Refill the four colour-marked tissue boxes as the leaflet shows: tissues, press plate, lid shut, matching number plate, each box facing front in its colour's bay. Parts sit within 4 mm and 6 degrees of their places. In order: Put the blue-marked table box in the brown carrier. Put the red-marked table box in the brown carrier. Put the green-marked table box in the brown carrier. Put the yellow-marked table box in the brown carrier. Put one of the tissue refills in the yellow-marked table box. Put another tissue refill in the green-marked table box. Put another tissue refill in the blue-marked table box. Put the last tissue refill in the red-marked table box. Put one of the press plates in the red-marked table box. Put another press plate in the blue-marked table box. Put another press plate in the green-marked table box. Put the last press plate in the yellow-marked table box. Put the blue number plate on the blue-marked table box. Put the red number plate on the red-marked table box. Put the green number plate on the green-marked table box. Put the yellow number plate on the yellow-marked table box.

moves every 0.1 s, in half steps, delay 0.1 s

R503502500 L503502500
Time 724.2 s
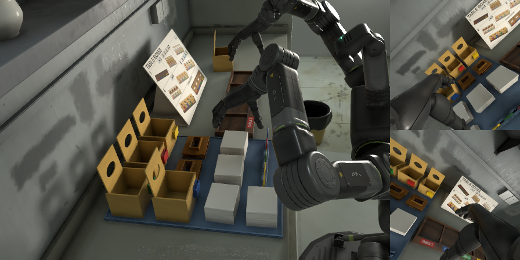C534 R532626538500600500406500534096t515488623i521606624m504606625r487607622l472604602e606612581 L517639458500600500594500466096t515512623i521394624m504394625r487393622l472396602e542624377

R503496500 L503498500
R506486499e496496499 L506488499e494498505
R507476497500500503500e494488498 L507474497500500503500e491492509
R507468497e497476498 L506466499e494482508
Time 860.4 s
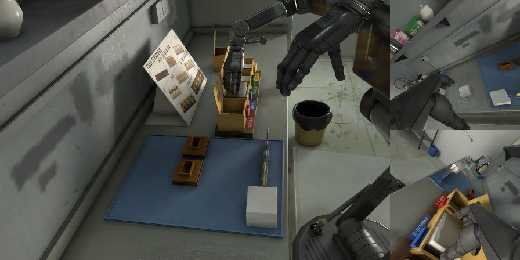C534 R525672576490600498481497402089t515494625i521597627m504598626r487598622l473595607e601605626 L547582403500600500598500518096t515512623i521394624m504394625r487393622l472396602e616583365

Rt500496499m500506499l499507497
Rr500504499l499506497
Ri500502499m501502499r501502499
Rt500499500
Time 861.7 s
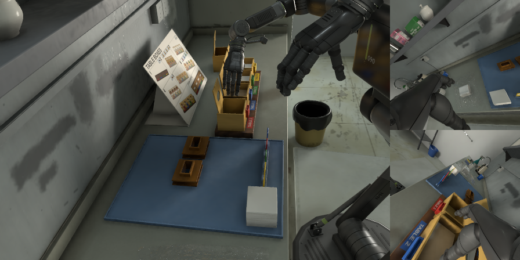C534 R524670569490600499482497402096t515488623i521601626m504606625r488606621l472604602e599606625 L547582403500600500598500518096t515512623i521394624m504394625r487393622l472396602e616583365

R496534468e481512492
R500546486e487516493
R502546497e489508495
R502534501e491504496
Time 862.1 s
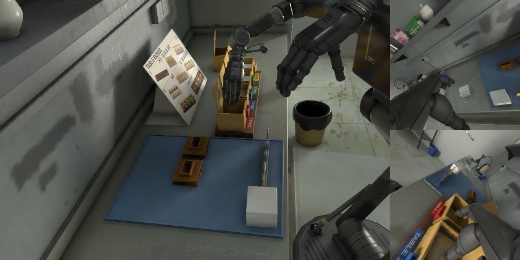C534 R524677563491600499481497402096t515488623i521601626m504606625r488606621l472604602e594608623 L547582403500600500598500518096t515512623i521394624m504394625r487393622l472396602e616583365

R501520498e497506498
R500510493
R500504490
hold
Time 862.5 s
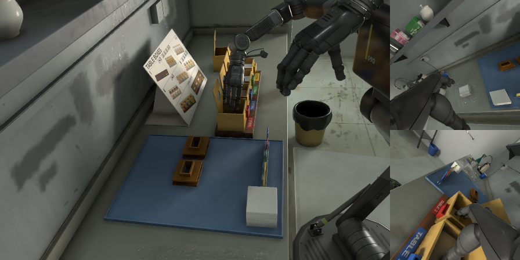C534 R523681562490600499481497402096t515487623i521601626m504606625r488606621l472604602e593609623 L547582403500600500598500518096t515512623i521394624m504394625r487393622l472396602e616583365

R500500497
R500492500t501502501
R500482500
R500484500t500501500
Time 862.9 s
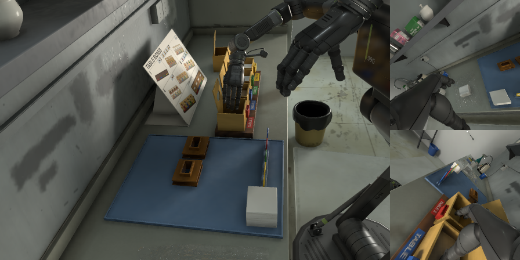C534 R523679561490600499481497402096t515488623i521601626m504606625r488606621l472604602e593609622 L547582403500600500598500518096t515512623i521394624m504394625r487393622l472396602e616583365

hold
hold
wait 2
R503502500t500499500
hold
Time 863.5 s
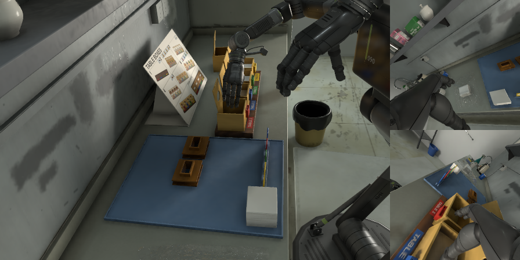C534 R523678561490600499481497402096t515489623i521601626m504606625r488606621l472604602e593609623 L547582403500600500598500518096t515512623i521394624m504394625r487393622l472396602e616583365

R502502501
hold
hold
hold
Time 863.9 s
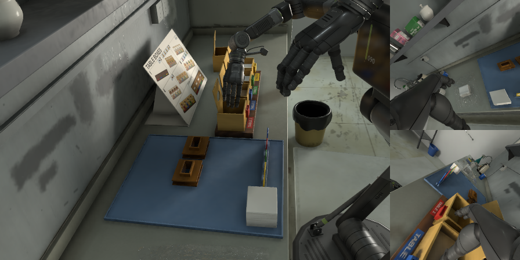C534 R523678562490600499481497402096t515488623i521601626m504606625r488606621l472604602e593609623 L547582403500600500598500518096t515512623i521394624m504394625r487393622l472396602e616583365

R501482498
R502462497t500498499i500507497m500502499r500503499l500502499
R501456491t500493497i500511495m500506497r500507497l501504497
R500462480
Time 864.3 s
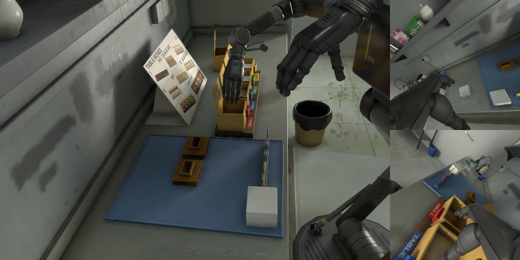C534 R523673561490600499481497402096t515486622i521603625m504607625r488608621l472605602e594608623 L547582403500600500598500518096t515512623i521394624m504394625r487393622l472396602e616583365

R498474452t500496498l500504497
R499488423
R498496403i501505497
R497498394l499504497e443508469
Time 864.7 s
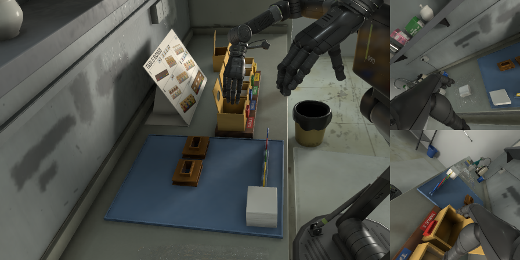C534 R523668549490600499481497402096t515481620i520608623m504612622r488613618l473607600e590608621 L547582403500600500598500518096t515512623i521394624m504394625r487393622l472396602e616583365

R498498390502498501500t500501499
R498498393
R500502394
R501502395
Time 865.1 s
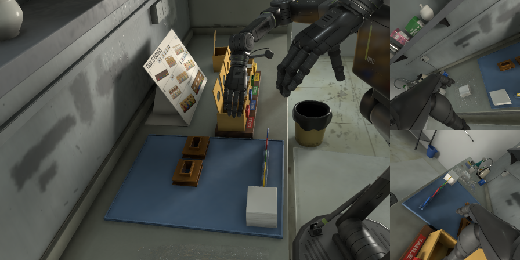C534 R523667525490600500482498402096t515482619i521608623m504612622r488613618l472609599e577611613 L547582403500600500598500518096t515512623i521394624m504394625r487393622l472396602e616583365

R500502394
R500502394
R500502394e442504426
R501504395i500504498
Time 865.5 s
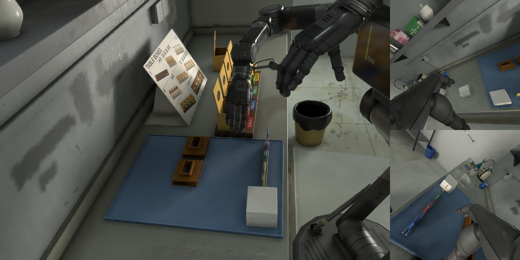C534 R523667502490600500482498402096t515482619i521608623m504612622r488613618l472609599e563615599 L547582403500600500598500518096t515512623i521394624m504394625r487393622l472396602e616583365

R501504395500500503500
R503506394
R503504396
R503506396e468502408
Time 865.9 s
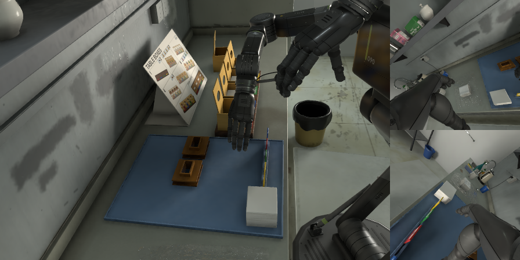C534 R523668478490599500482498402096t515482619i521608623m504612622r488613618l472609599e553616580 L547583403500600500598500518096t515512623i521394624m504394625r487393622l472396602e616583365

R503508396500498503500
R505508397
R507510397
R509512398500500503500
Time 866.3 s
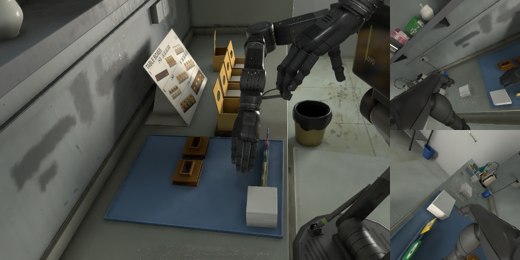C534 R524670455489599501483499401096t515482619i521608623m504612622r488613618l472609599e547617558 L547582402500600500598500518096t515512623i521394624m504394625r487393622l472396602e616583365

R512518398
R515522407499500504500e509504405
R519524430499498504500
R519522452
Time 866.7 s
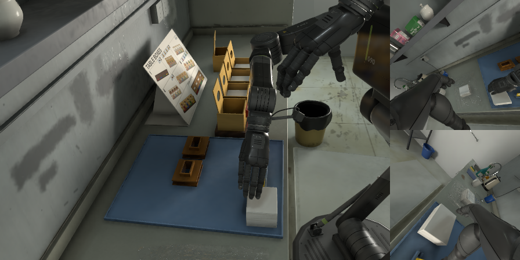C534 R526673434487599502483500401096t515482619i521608623m504612622r488613618l472609599e548619536 L547582402500600500598500518096t515512623i521394624m504394625r487393622l472396602e616583365

R516520474500500503500
R507510490
R504506498
hold
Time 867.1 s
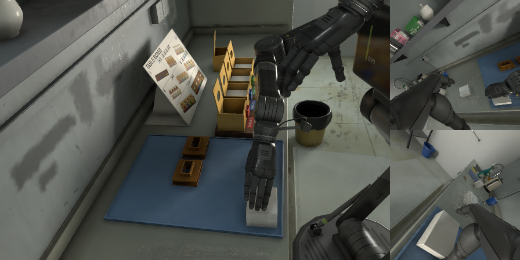C534 R529677428486599503484500401096t515482619i521608623m504612622r488613618l472610599e550621528 L547582403500600500598500518096t515512623i521394624m504394625r487393622l472396602e616583365

hold
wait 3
R502500504
hold
R502500504
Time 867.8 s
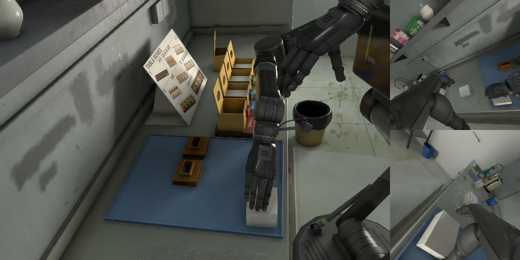C534 R529677428486599502484500401096t515482619i521608623m504612622r488613618l472610598e550621528 L547583402500600500598500518096t515512623i521394624m504394625r487393622l472396602e616583365

hold
hold
R502516501l500501499
R503534500500498500500
R504542501
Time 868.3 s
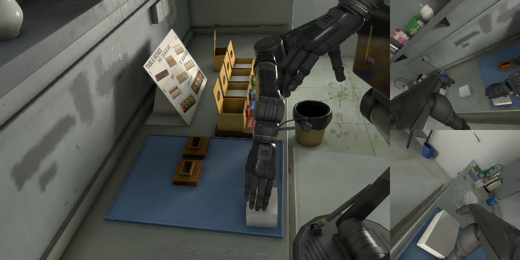C534 R529678428486599502484500401096t515482619i521608623m504612622r488613618l472610599e550622528 L547582403500600500598500518096t515512623i521394624m504394625r487393622l472396602e616583365

R502538504l499502498
R502528504
R500518503l499503498
hold
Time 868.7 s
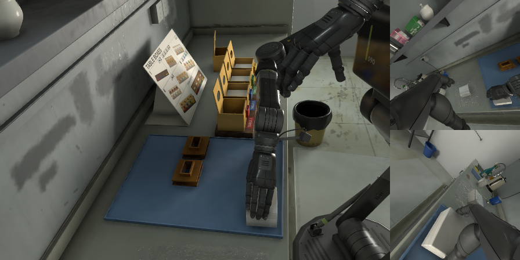C534 R529686428486599502485500401096t515482619i521609623m504612622r488613618l473608600e551626528 L547583402500600500598500518096t515512623i521394624m504394625r487393622l472396602e616583365

Ri500504497
Rt500500501i500498501m500497502r500496502l500493505
Rt500506504i500497501m500491503r500491503l500488508
Rt500510505m500487502r500487503l500487507
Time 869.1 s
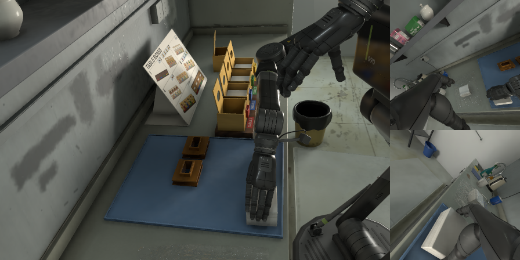C534 R529687428486599502485500401096t515482619i521608623m504611623r488612619l472609599e552626527 L547582402500600500598500518096t515512623i521394624m504394625r487393622l472396602e616583365

Rt500509503m500488501r500489501l500492504
Rt500500499i501500500m500499500r500496500l501500500
Rt500516504i500493502m500497501l500503499
Rt500532505i500485504m501493501r500496501
